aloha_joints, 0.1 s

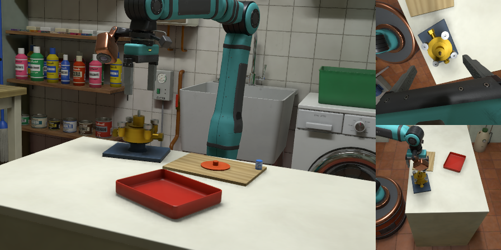R joints 2 -13 107 0 85 80, 523 -14 187, 0 -1 -100, 99 14 0, 110. Camera 1495 763 351, -83 -52 -21, -54 84 6
[0.027, -0.227, 1.875, -0.007, 1.490, 1.405, 1.00]

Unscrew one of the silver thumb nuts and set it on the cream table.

[0.006, -0.230, 1.881, -0.002, 1.489, 1.566, 1.00]
